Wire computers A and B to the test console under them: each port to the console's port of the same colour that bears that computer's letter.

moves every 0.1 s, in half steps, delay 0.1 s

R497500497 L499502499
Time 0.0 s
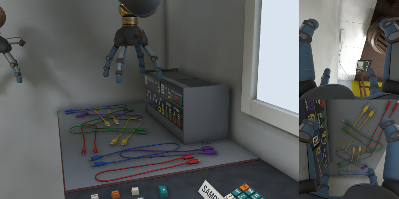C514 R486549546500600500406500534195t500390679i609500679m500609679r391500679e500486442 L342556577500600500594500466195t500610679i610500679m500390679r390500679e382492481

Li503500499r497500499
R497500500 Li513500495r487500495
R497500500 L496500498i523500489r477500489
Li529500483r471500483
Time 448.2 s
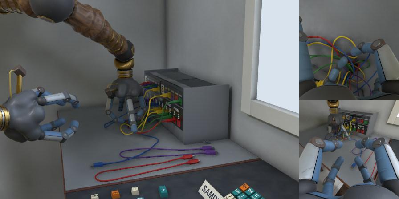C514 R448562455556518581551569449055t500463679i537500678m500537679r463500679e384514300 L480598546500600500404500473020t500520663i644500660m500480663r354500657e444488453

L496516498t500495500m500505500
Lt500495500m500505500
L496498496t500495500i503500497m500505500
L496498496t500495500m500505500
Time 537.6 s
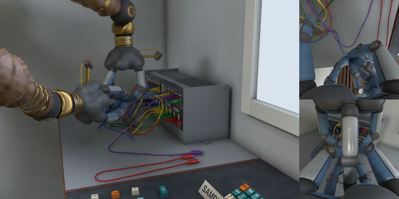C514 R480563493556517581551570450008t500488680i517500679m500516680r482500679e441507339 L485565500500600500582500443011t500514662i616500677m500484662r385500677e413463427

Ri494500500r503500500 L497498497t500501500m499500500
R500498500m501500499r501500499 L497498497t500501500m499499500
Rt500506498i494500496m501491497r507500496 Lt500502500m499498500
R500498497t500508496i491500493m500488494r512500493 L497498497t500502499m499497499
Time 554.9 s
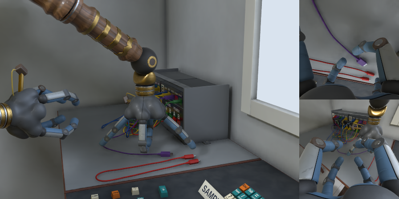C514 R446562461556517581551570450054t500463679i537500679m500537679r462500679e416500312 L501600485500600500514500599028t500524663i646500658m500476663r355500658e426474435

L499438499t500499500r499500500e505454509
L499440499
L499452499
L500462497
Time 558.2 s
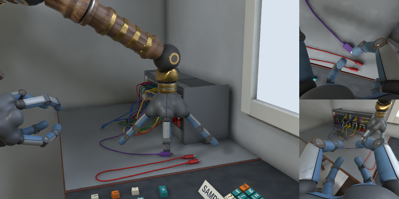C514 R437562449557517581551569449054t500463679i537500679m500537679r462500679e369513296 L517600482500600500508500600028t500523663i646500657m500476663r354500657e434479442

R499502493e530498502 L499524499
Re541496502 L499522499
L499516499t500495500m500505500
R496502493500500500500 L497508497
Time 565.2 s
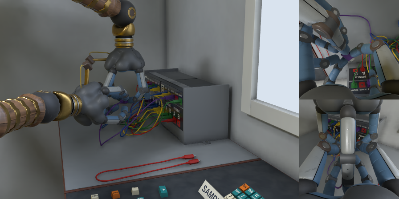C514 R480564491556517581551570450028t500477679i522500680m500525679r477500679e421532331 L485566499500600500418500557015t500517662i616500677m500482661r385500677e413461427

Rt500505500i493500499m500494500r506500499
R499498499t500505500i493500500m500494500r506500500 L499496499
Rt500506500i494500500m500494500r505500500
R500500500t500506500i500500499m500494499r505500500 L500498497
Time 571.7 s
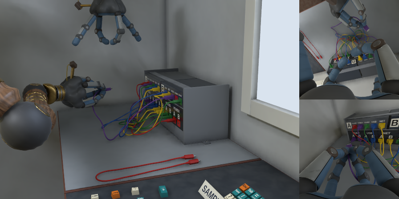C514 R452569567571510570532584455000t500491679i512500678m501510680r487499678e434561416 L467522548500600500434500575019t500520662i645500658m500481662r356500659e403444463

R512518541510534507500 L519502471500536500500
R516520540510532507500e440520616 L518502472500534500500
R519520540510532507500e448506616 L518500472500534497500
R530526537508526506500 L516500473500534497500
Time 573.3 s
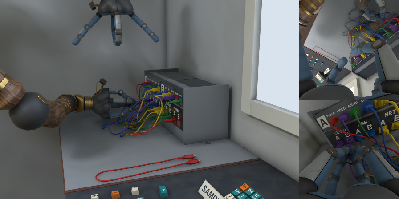C514 R482589589592511538506591458000t500491679i512500678m501510680r487499679e420562457 L475522538500600500478500598021t500521663i646500657m500480663r354500657e401443461

R508500500497500500500
R523500506496502501500
R531500509496502501500
R530502508494502500500
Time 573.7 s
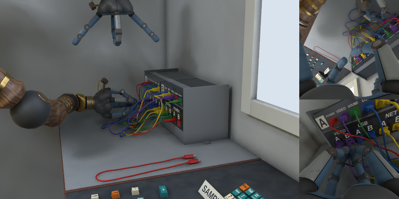C514 R484589590592512537505590457001t500490679i512500678m501511680r487499679e421560459 L475522538500600500478500598021t500521663i646500657m500480663r354500657e401443461

R523500506
R514500503
R510500499
R508498500
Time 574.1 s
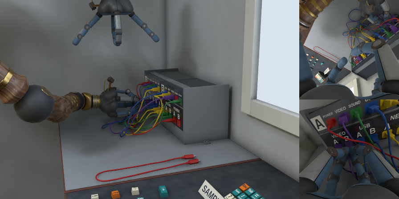C514 R490589592592513536505589454000t500490679i512500678m501511680r487499679e422558462 L475522538500600500478500598021t500521663i646500657m500480663r354500657e401443461

R511498500
R513500499t500511494i488500494m499485491r513501493
R513500499i487500493m499483490r514501492
Rt500512493i486500492r515501491
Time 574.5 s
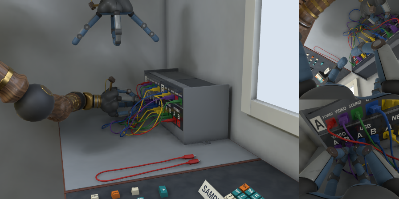C514 R490589593592513536505589454000t500491679i512500678m501511680r487499679e422557463 L474522538500600500478500598021t500521663i646500657m500480663r354500657e401443461

hold
hold
R514502497511500503500t500514492i483500490m500479487r518501489
R518502496520500506500t500520487i475500483m500471480r527501482
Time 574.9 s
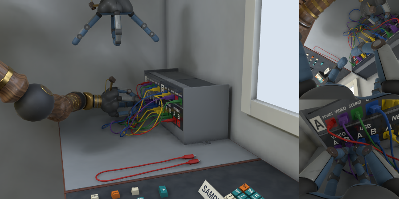C514 R491589593592513536505589455000t500491679i512500678m501510680r487499678e422557463 L475522538500600500478500598021t500521663i646500657m500480663r354500657e401443461

R518502496504502502500t500521486i473500482m499469478r528501481
R518500496485502495500t500521486i473500481
R518500499475500491500m499469478r528500481
R520500498475500491500
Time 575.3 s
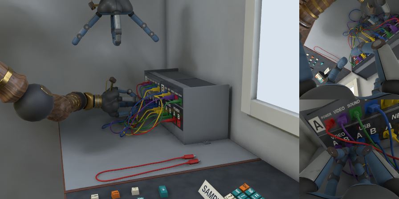C514 R491590593592514536505589454000t500491679i512500678m501510680r488500678e422557463 L474522538500600500478500598021t500521663i646500657m500480663r354500657e401443461

R523500498494502497500
R523500498514502503500
R524500496514500503500
hold
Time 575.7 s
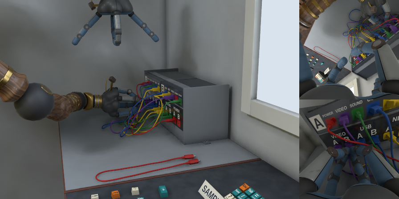C514 R491590593592514536506588452000t500492679i512500678m500510680r488500678e423557463 L474522538500600500478500598021t500521663i646500657m500480663r354500657e401444461

hold
R516498496500502500500
hold
R517500498
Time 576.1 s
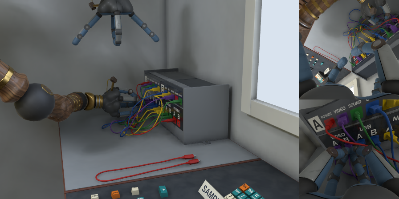C514 R492590593592514536505589454000t500492679i512501678m500510680r488500678e423557463 L475522538500600500478500598021t500521663i646500657m500480663r354500657e401444461

R521500499 L500500497
R526498498
R530498499
R534498501
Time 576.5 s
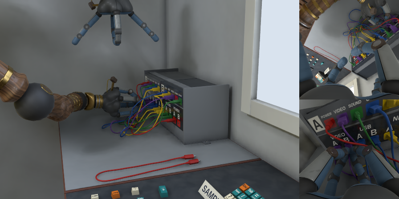C514 R492590593592514537505589454000t500492679i512501678m500510680r488500678e423557463 L474522538500600500478500598021t500521663i646500657m500480663r354500657e401443461

hold
R534500501
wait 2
R526498498
R517498495
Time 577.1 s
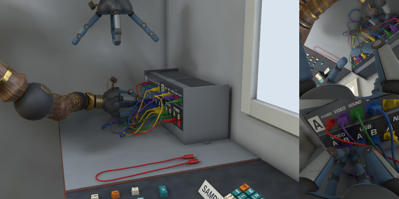C514 R492590593592514537505589454000t500492679i512501678m501510680r488500678e423557463 L474522538500600500478500598021t500521663i646500657m500480663r354500657e401444461

R510500493
R503498492
R502498490t500513491i482499487m499479485r519500487
R502500490t500498497i498499496m500497494r503500496
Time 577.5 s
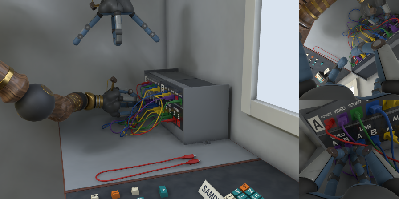C514 R492590593592514536505589454000t500492679i512501678m500510680r488500678e423557463 L475522538500600500478500598021t500521663i646500657m500480663r354500657e401443461

R500500492t500488500i509499501m500510499r492500501
R497498491t500487500i511500502m499513500r490501501
Ri512501503m499514502r490501502
R494502494i510500503m499511502r492501502
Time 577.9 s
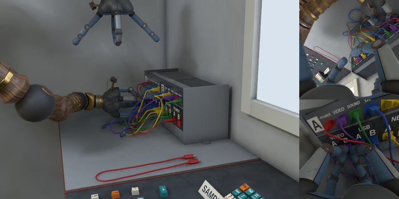C514 R492589592592513536505589454015t500481678i517500677m500516677r482499678e423557462 L475522538500600500478500598021t500521663i646500657m500480663r354500657e401443461

R482502490i508500502m500508501r494501501
R466502485
R451498481m500504501
R437490477i501500500m500502501 L496502496
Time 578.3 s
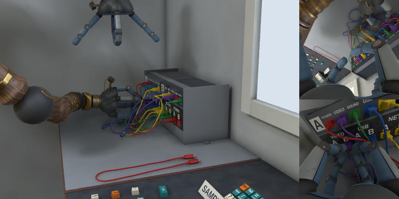C514 R489589590592513536505589454029t500477678i526500679m500526678r475500679e422559460 L475522538500600500478500598021t500521663i646500657m500480663r354500657e401443461

R426474474i496500499m500500501r502500500 L484508501e511492517
R417458469m500498501r503500500e489512494 L469518508e508492514
R413448456500496497500m500496500r504500500e493516476 L449530516e504496507
R418452443497490497500t500496501i503500500m500501499r498500500e490526455 L433540520e504500504
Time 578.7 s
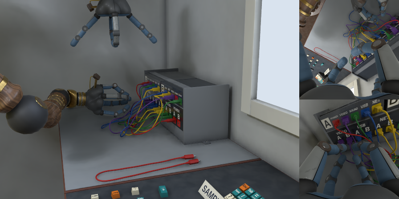C514 R473584585592514536505589454030t500477678i524500679m500527680r475500679e419564454 L471524539500600500478500598021t500521663i646500657m500480663r354500657e400443460

R442466437496486496500t500490501i509500500m500507499r491500500e482534437 L432538518
R465480437496482493500t500486500i513500500m500512499r486500499 L440534516
R476484440496480493500t500490500m500510500r489500500e514506431 L446532516
R479488440494480494500e542482434 L449532516
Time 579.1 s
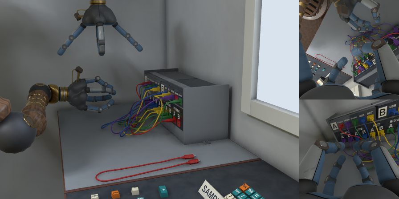C514 R460576575589513544510587453039t500470679i529500679m500529679r472500679e416572437 L459531543501600499478501598021t500521663i646500657m500480663r354500657e397443457

R480490436494480494500e545476432 L452528516
R479490434494478494500 L454526513
R480488433494478494500 L457524510
R478486427493476493500 L462522509
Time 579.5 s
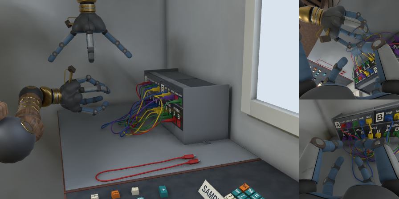C514 R454573561580511559523585452055t500463679i537500679m500537679r463500679e424569417 L447538548501600499478501598021t500521663i646500657m500480663r354500657e397444456

R472484416492470491500 L467518506
R471484409490466493500 L474514505
R470484402490466493500 L486508503
R470482399490466493500 L494504500
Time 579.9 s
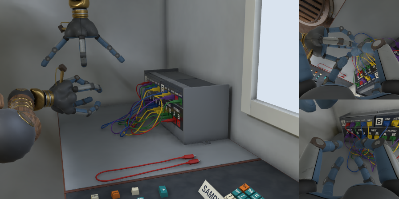C514 R447569545566511574538580454055t500463679i537500679m500537679r463500679e435556392 L440542550501600500478501598021t500521663i646500657m500480663r354500657e397445456

R467482399489464491500e541390392
R465482397489462491500
R468484403490464493500
R472486413493468493500
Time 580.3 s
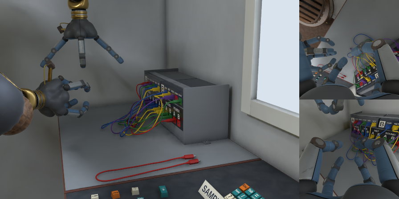C514 R439565524546514588554574460055t500463679i537500679m500537679r463500679e442532364 L439542551500600500478500598021t500521663i646500657m500480663r354500657e397445456

R477490430494474494500
R484494449494480497500
R492498469496488498500
R499502484
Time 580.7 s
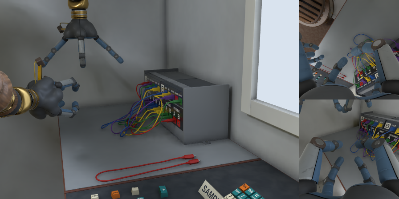C514 R433562509529517594564570468055t500463679i537500679m500537679r463500679e439514347 L439542551500600500478500598021t500521663i646500657m500480663r354500657e397445456

hold
hold
hold
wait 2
R502500496
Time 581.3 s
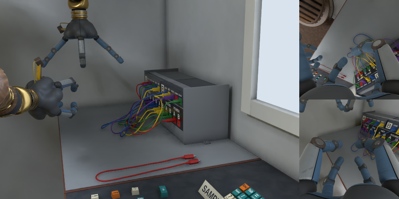C514 R433562508527518595565569468055t500463679i537500679m500537679r463500679e438512345 L439542551500600500478500598021t500521663i646500657m500480663r354500657e397445456

hold
hold
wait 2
Le521524513
Le521534508
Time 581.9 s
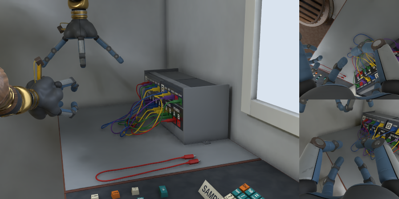C514 R433562508527518595565569468055t500463679i537500679m500537679r463500679e438511345 L439542551500600500478500598021t500521663i646500657m500480663r354500657e397445456

hold
hold
hold
hold
B502499493
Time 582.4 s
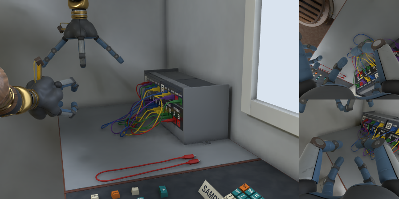C514 R433562508527518595565569468055t500463679i537500679m500537679r463500679e438511345 L440542551500600500478500598021t500521663i646500657m500480663r354500657e398450454

B506497478
B511494460
B514491447
B515490443
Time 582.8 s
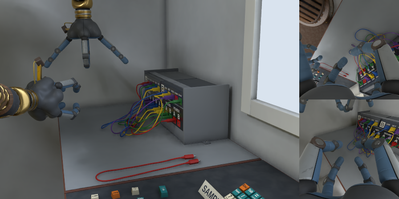C514 R437561500533518593562569464055t500463679i537500679m500537679r463500679e433511337 L447542543501600499485501599021t500521663i646500657m500480663r354500657e399450449

B514491449
B510494462
B505497480
hold
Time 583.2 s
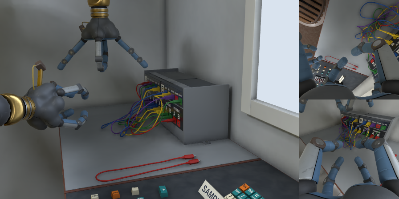C514 R449562479547518587556570455055t500463679i537500679m500537679r463500679e419511320 L464542520500600500500500600021t500521663i646500657m500480663r354500657e402450435

hold
hold
hold
hold
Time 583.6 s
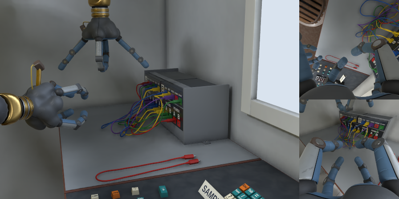C514 R448561479548518586556569455055t500463679i537500679m500537679r463500679e418511319 L464542520500600500500500600021t500521663i646500657m500480663r354500657e403450435

hold
hold
hold
R497502497 L512500489
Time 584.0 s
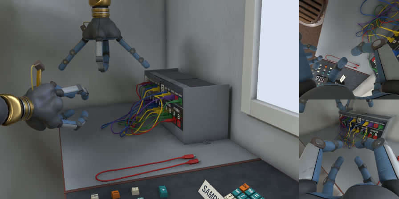C514 R449562478548518586556569455055t500463679i537500679m500537679r463500679e418511319 L465542519500600500501500600021t500521663i646500657m500480663r354500657e402450434

L529500478500498500500
L552500464500494500500
L572502453500492500500
L587502444500492500500e538514522
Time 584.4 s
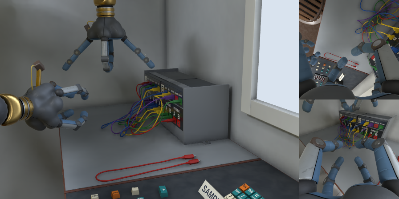C514 R448562478548518586556569455055t500463679i537500679m500537679r463500679e418511319 L471542515500600500499500600021t500521663i646500657m500480663r354500657e403452435

L599502438500492500500e543512528
L605500436500490497500e545514529
L605500436500490497500
L605500433499490499500
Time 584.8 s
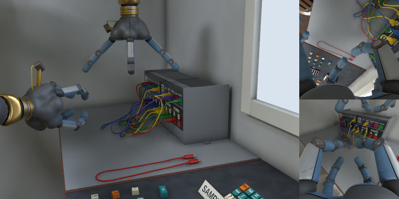C514 R448562478548518586556569455055t500463679i537500679m500537679r463500679e418511319 L492542502499600501492499600021t500521663i646500657m500480663r354500657e409456437

L606500434497490497500e563522548
L606500434497492497500e562516554
L605500436499492496500e564518558
L599504438499490496500e567524564
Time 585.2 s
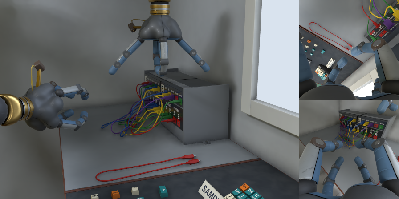C514 R448562478548518586556569455055t500463679i537500679m500537679r463500679e418511319 L515542488499600501485499599021t500521663i646500657m500480663r354500657e420461445

L592510443497492497500e569528572
L569544459497494497500e557538562
L537588478e535554539
L514616489e518562522
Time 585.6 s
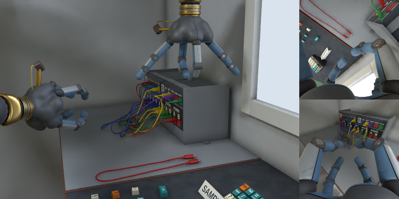C514 R448562478548518586556569455055t500463679i537500679m500537679r463500679e418511319 L534546477499600501479499598021t500521663i646500657m500480663r354500657e432469457

L503624494e515562519
L499616499
L497602500
L499578499
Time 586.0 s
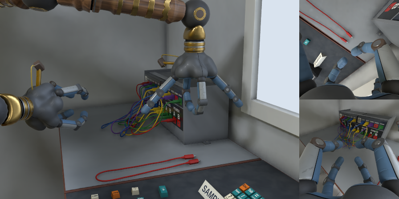C514 R448562478548518586556569455055t500463679i537500679m500537679r463500679e417511319 L536572475499600500478500598021t500521663i646500657m500480663r354500657e435483460

L499554499
L499528499
L499510499
hold
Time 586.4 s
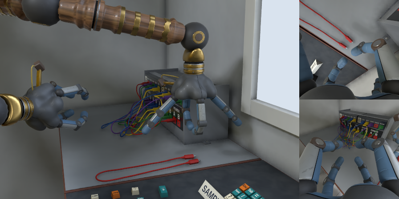C514 R448562479548518586556569455055t500463679i537500679m500537679r463500679e417511319 L536584475500600500478500598021t500521663i646500657m500480663r354500657e435490462

hold
R492502486 L497516500
R482502470 L496536501e511514517
R470502451 L493556504e511524520
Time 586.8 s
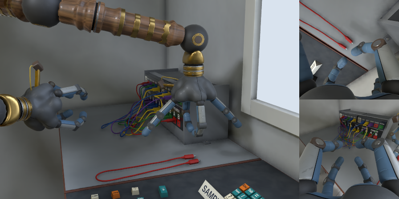C514 R448562478548518586556569455055t500463679i537500679m500537679r463500679e416511318 L536586476500600500478500598021t500521663i646500657m500480663r354500657e435491462

R462502440 L493562504e511532523
R463502441 L494548503
R467502448 L496530501
R471502453e457490478 L497520500
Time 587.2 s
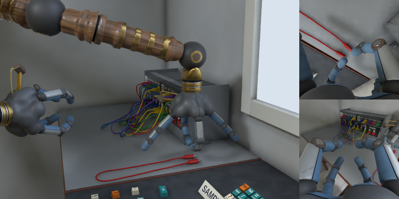C514 R441562467548518586556569454055t500463679i537500679m500537679r463500679e402509309 L535597477500600500478500598021t500521663i646500657m500480663r354500657e436497464

R473502454e427508473 L499518501
R473502454e400524474 L497516500
R474502456e390530481 L499512499
R474502456e391526491 L499510499
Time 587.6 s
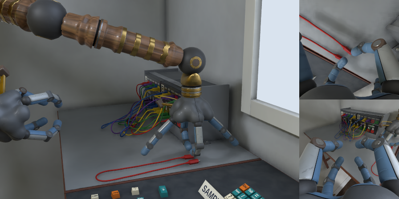C514 R434562457548518586556569454055t500463679i537500679m500537679r463500679e379510301 L535602477500600500478500598021t500521663i646500657m500480663r354500657e436499465

R478504457 L500510500
R485506464e468494495 L499510499
R491508470500498500500e490490496 L499510499
R489508477500496500500e457518508 L501510499500498500500
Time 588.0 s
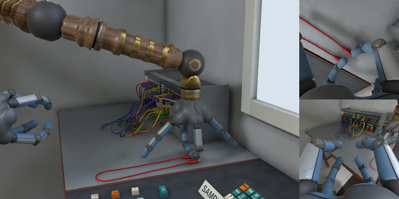C514 R430562451548518586556569454055t500463679i537500679m500537679r463500679e355515300 L535603477500600500478500598021t500521663i646500657m500480663r354500657e436501466

R488506481e439536514 L500508500
R490508481e439542517 L496504504501492499500
R496506487501500501500e443548519 L493502510501486499500m500499501
L494502511501482501500
